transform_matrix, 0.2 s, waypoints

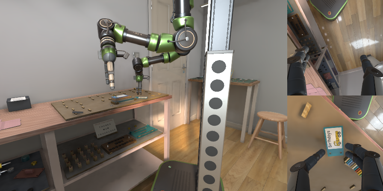R 408 -158 62, -1 0 -100, -23 97 0, 51, tips 0 -34 145, 12 33 147, -12 33 146. L 321 392 213, 0 0 -100, -58 82 0, 126, tips 0 75 145, 12 -74 147, -12 -74 147. Base. Camera -19 923 295, 33 -92 -22, -94 -34 -3
right matrix: -0.974 -0.226 -0.006 0.408 -0.226 0.974 0.001 -0.158 0.005 0.002 -1.000 0.062; gripper: 0.051; thumb: 0.000 -0.034 0.145; index: 0.012 0.033 0.147; middle: -0.012 0.033 0.146
left matrix: -0.815 -0.579 -0.001 0.321 -0.579 0.815 0.002 0.392 0.000 0.002 -1.000 0.213; gripper: 0.126; thumb: 0.000 0.075 0.145; index: 0.012 -0.074 0.147; middle: -0.012 -0.074 0.147
base: 0.000 0.000 0.000

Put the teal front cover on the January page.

right matrix: -0.976 -0.216 -0.002 0.408 -0.216 0.976 -0.003 -0.158 0.003 -0.002 -1.000 0.058
left matrix: -0.807 -0.590 -0.001 0.321 -0.590 0.807 0.003 0.392 -0.001 0.003 -1.000 0.213
